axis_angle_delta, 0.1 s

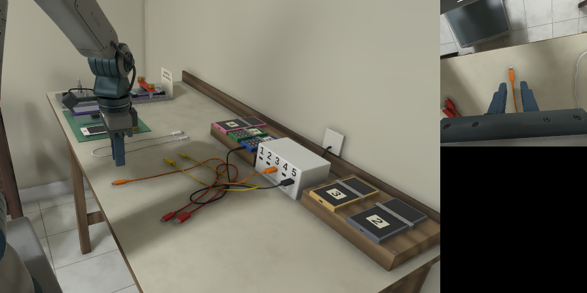R 367 190 888, 2 0 -100, 21 98 0, 23. Base. Camera 92 -486 1278, 58 68 -44, 78 -62 8

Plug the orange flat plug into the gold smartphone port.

position: 0.0 -0.1 -0.5; rotation: 0.20 0.15 -0.97 0.2
base: 0.0 0.0 0.0
